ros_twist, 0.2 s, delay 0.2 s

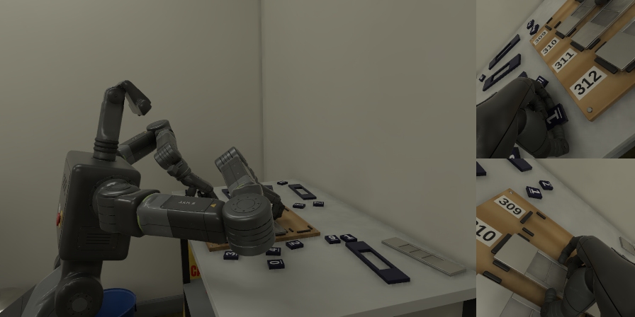R 488 -199 13, 1 6 -100, 98 -18 0, 29, tips 17 18 107, 17 77 108, 6 45 62, -10 42 56, -22 42 51. L 383 36 -4, 0 1 -100, -94 35 0, 17, tips 17 -24 106, 17 -69 108, 6 -44 75, -10 -40 66, -22 -39 60. Base. Camera -46 -1084 404, 45 88 -19, 89 -46 -3

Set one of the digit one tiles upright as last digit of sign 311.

right_twist: {linear: {x: 0.000, y: -0.001, z: 0.008}, angular: {x: 0.00, y: 0.00, z: 0.00}}
right_gripper: {position: 0.036}
right_thumb: {thumb_x: -0.001, thumb_y: -0.018, thumb_z: 0.021}
right_index: {index_x: -0.002, index_y: 0.017, index_z: 0.027}
right_middle: {middle_x: 0.000, middle_y: -0.005, middle_z: 0.025}
right_ring: {ring_x: 0.000, ring_y: -0.011, ring_z: 0.016}
right_little: {little_x: -0.002, little_y: 0.002, little_z: 0.013}
left_twist: {linear: {x: 0.001, y: -0.001, z: 0.006}, angular: {x: 0.00, y: 0.00, z: 0.00}}
left_gripper: {position: 0.000}
left_thumb: {thumb_x: -0.002, thumb_y: -0.012, thumb_z: -0.008}
left_index: {index_x: 0.002, index_y: 0.008, index_z: -0.013}
left_middle: {middle_x: 0.000, middle_y: 0.000, middle_z: -0.016}
left_ring: {ring_x: 0.000, ring_y: 0.000, ring_z: -0.010}
left_little: {little_x: 0.004, little_y: 0.000, little_z: -0.010}
cmd_vel: {linear: {x: 0.000, y: 0.000}, angular: {z: 0.00}}
